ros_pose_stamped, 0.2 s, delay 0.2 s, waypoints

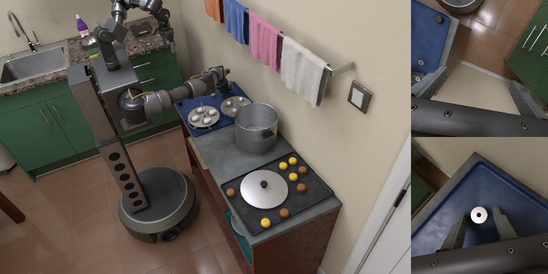R 672 126 23, 35 43 -83, 77 -63 0, 46. L 412 372 308, 0 0 -100, -16 99 0, 110. Base. Camera 46 -1363 1184, 20 69 -69, 91 -39 -12
right_pose: {position: {x: 0.6724, y: 0.1260, z: 0.0228}, orientation: {x: -0.865, y: -0.409, z: -0.264, w: 0.124}}
right_gripper: {position: 0.0459}
left_pose: {position: {x: 0.4124, y: 0.3719, z: 0.3078}, orientation: {x: 0.082, y: -0.997, z: 0.002, w: 0.001}}
left_gripper: {position: 0.1100}
base: {forward: 0.0000, left: 0.0000, turn_left: 0.000}

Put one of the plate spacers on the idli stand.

right_gripper: {position: 0.0003}
left_pose: {position: {x: 0.4129, y: 0.3726, z: 0.3082}, orientation: {x: 0.078, y: -0.997, z: -0.002, w: 0.000}}
base: {forward: 0.0000, left: 0.0000, turn_left: -0.001}
